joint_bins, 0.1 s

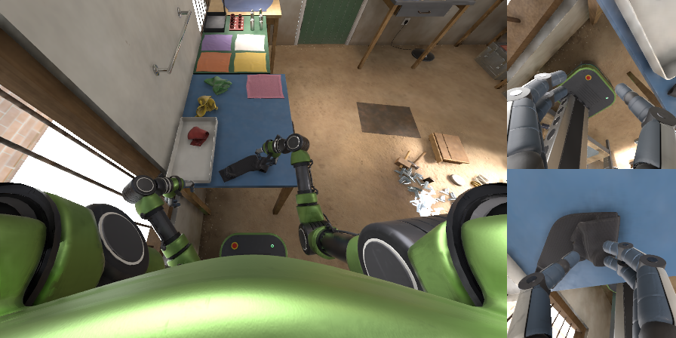R joints -7 4 103 48 -79 120, 527 -54 829, 9 24 -97, -33 -91 -26, 31, tips 0 -25 146, 12 23 147, -12 24 147. L joints 36 -19 132 41 -102 112, 329 312 842, 0 0 -100, 71 -71 0, 65, tips 0 42 146, 12 -41 147, -12 -41 147. Torso joints 589. Base. Head 0 63. Camera 95 0 1575, 45 0 -89, 0 -100 0

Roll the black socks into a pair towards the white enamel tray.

132 124 129 133 131 122 70 128 128 128 128 128 128 128 129 128 128 128 128 128 128 128 133 128 128 128 128 128 128 128 128 128 128 128 128 128 128 128
